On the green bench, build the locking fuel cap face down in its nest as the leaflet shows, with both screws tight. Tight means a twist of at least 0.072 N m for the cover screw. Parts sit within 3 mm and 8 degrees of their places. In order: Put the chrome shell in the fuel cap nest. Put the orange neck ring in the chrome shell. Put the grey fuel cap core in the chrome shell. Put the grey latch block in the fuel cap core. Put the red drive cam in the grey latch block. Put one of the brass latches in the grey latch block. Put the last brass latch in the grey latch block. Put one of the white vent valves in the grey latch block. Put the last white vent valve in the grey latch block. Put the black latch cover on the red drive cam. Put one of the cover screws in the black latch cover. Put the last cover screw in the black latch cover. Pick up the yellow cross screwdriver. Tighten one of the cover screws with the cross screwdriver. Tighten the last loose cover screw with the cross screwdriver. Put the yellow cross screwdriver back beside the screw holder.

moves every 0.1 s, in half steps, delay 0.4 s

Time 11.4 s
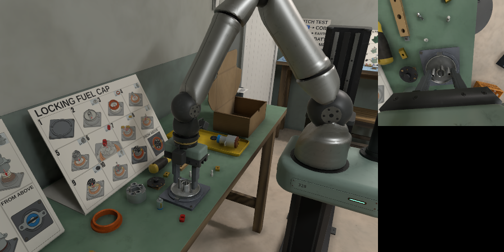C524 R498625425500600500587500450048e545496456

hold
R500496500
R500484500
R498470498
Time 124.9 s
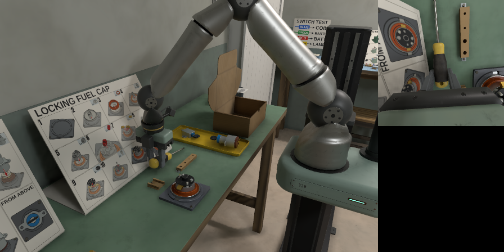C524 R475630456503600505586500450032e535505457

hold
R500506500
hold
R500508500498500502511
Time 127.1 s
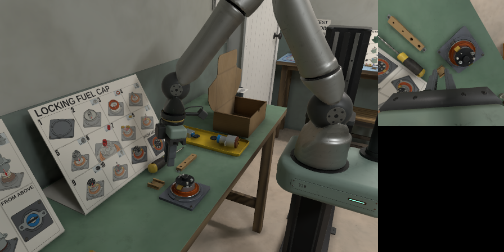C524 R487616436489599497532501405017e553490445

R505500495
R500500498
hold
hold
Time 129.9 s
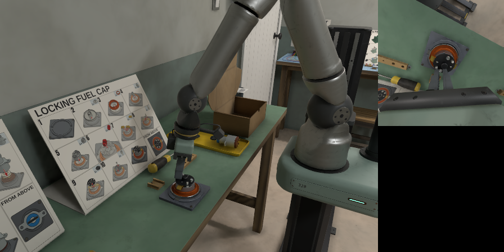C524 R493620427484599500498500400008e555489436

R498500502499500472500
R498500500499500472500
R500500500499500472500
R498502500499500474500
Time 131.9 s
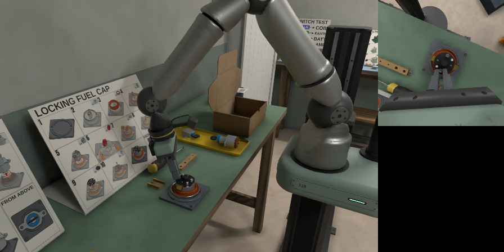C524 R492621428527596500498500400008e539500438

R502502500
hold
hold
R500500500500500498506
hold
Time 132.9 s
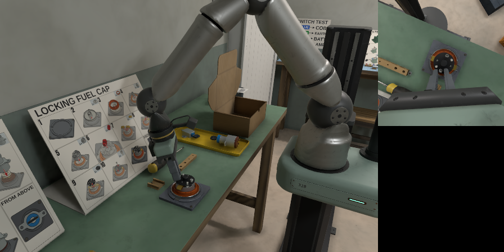C524 R493621427528596500498500400014e539500438

R500476500
R500484500
hold
hold
R500500500
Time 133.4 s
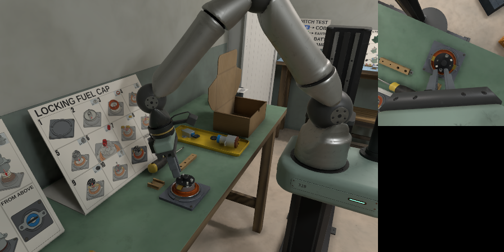C524 R493618427527596500498500400014e541498438

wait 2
R493500509498490504528
R485502522495478505500
R475504539495460509500
R467506554494444513500
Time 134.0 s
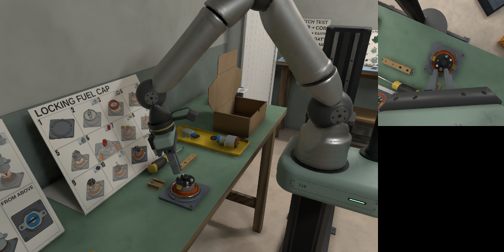C524 R493616427527596500498500400014e542498438

R462504562492438515500
R460504562490436517500
R458506559492436517500
R461506558492436515500
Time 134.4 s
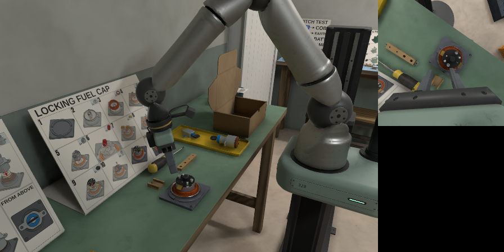C524 R488616434522598502521497402042e542498441

R466504550492444513500
R472502543495456511500
R482502528497470510500e502504534
R488502517497482506500
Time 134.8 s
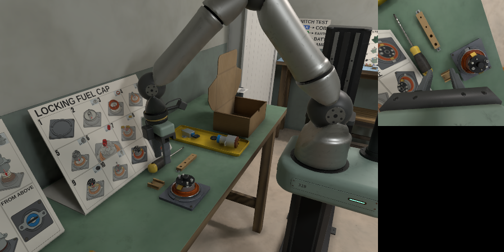C524 R481617445510599503560496420042e542498449

R495500507500492502500
R500500502500498500500
hold
hold
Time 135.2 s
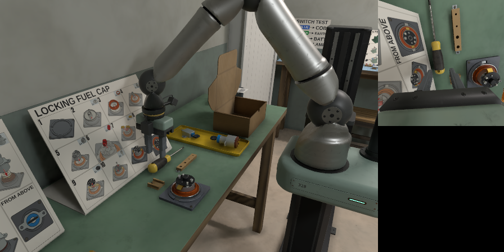C524 R474618455500600500584500446042e542499458

hold
hold
hold
R500512500
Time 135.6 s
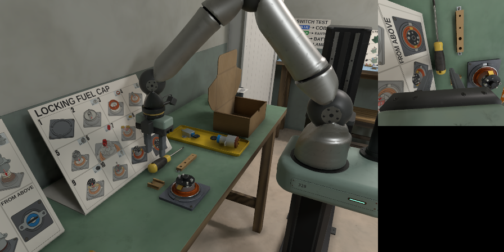C524 R474618456500600500586500448042e542499459

R500526500
R500538502
R500542502
R500542500
R500540498
R500532498
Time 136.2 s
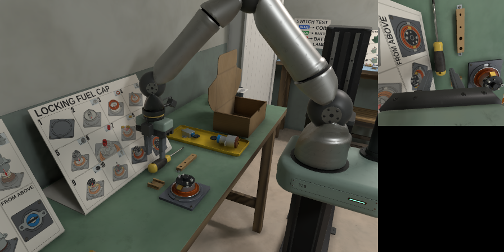C524 R474620456500600500586500448042e540500460

R500520500
hold
R500502500
R500500500500500500460
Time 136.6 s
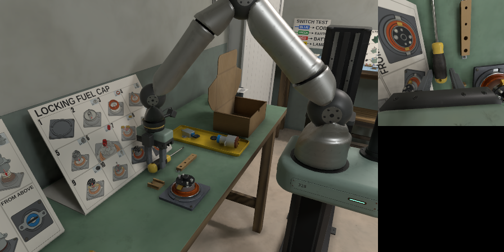C524 R474630456500600500586500448042e535505460

R500500500500500500460
R500500500500500500467
hold
hold
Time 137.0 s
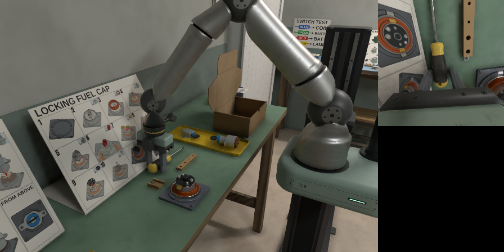C524 R474632456500600500586500448042e534506460

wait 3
R500484500
R500468500
R500450496
R498442488496500501500
R497444463489500507500
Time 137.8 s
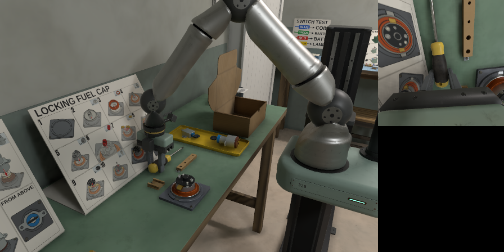C524 R474632456500600500586500448033e534506460

R496454437483500510500
R493460414476498513500
R490462402472498517500
R491462396472500517500
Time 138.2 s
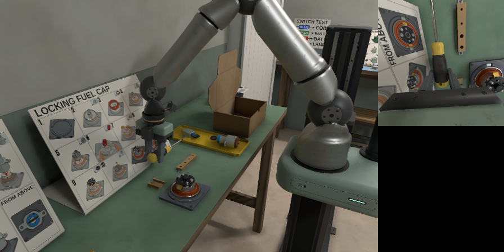C524 R474621453499600497586500448033e539501460

R491460394470498516500
R491460396470498516500
R491462398469500518500
R491462394469498518500
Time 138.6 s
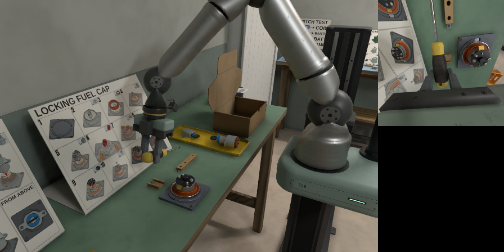C524 R472612434488597480586500449033e546496460

R491460396470498516500
R492464402472498515500
R493470412474500515500
R492482433478500511500
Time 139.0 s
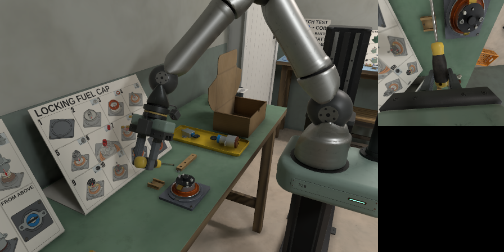C524 R470604411476588459586500450033e549495462

R496494453485500508500
R497508473491500505500
R499518492
R502524502
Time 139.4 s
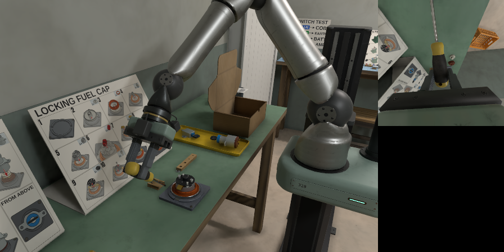C524 R468597391467575442587500450033e546498467

R503522506
R505514509
R507508509
R505504507
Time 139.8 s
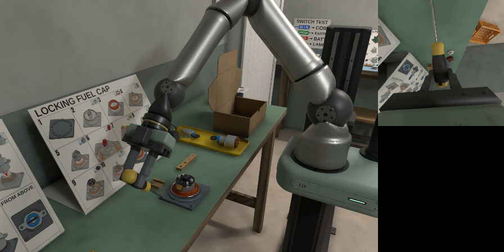C524 R468598386465571438587500450033e542503472

hold
hold
hold
R503494508508500497500
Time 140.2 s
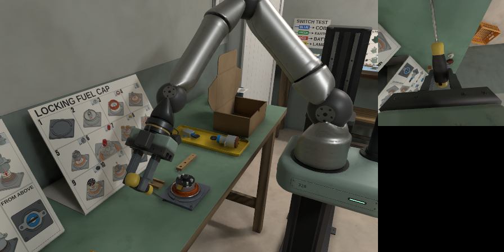C524 R469602388465571438587500450033e541505474

R508488517515500492500
R513482522520500488500
R515482526522500489500
R517480528526498487500
R518480532528498485500
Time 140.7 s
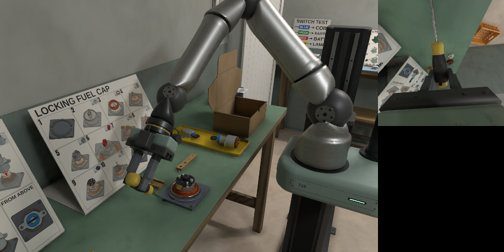C524 R469602389466572440587500450033e542503473

R522482537528500485500
R523484541528502483500
R523486539528500483500
R523488541530500484500
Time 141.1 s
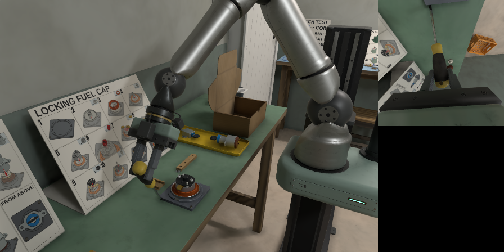C524 R472598394473583452587500451033e550493459

R523490541531500482500
R521492539530500484500
R519494539528500485500
R520496535526500487500
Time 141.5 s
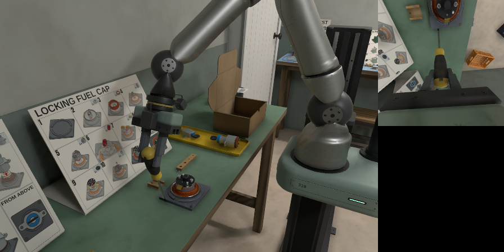C524 R477594402483593469587500451032e557488449

R516498530522500487500
R513500524518500488500
R508500515511500493500
R505500505506500497500
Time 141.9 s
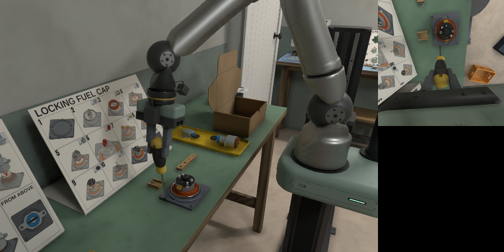C524 R482592411493599489587500451032e558487444

R500500496
R495500491
R495504491
R499508496
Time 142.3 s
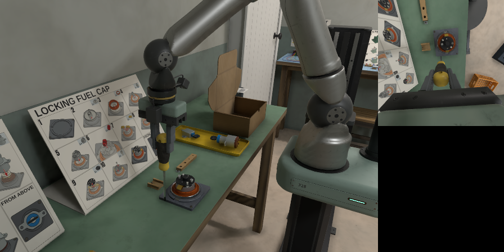C524 R484592415500600499587500451031e558488443

R500508500498500502500
R500506500
hold
hold
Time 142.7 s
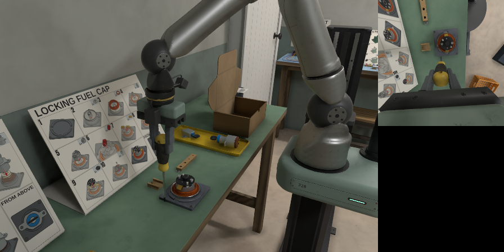C524 R484592414501600501587500451031e556488442

R498494498
R498478498
R500452500
R502436500
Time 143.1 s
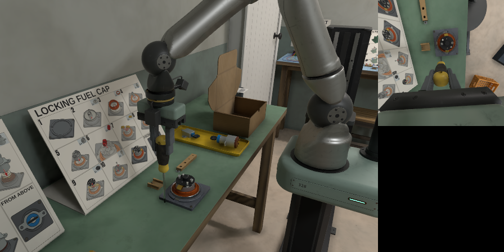C524 R484593414501600501587500451031e556488442

R500436500
R500446500e519492508
R498462500
R500476500
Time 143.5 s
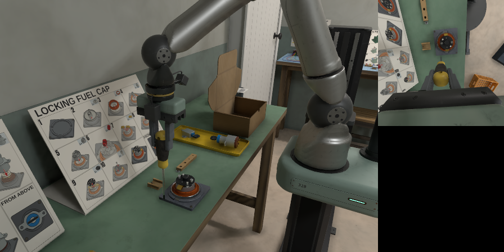C524 R484588414500600501587500451031e559487442

hold
hold
hold
hold
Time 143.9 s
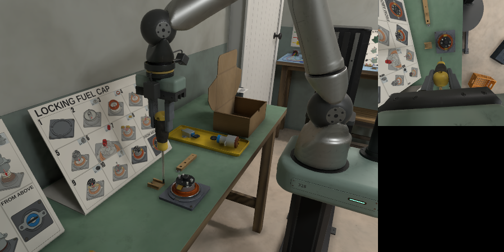C524 R484576414500600501587500450031e563485443

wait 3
R505500507
R512502516
R521504527502500500500
R528506538
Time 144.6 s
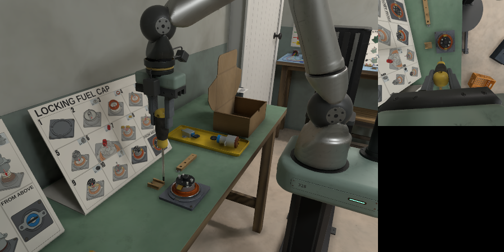C524 R484575414500600500587500451031e564485443

R531506542
R531504540
R524504533
R517506522500500498500
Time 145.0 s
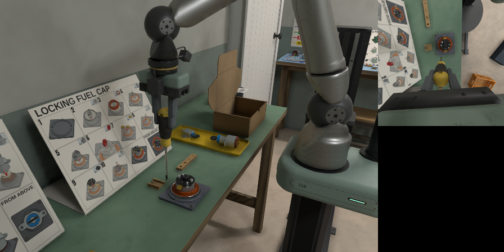C524 R486575416500600501587500451031e566484443

R509508511
R501510504
R500512500
R500510498
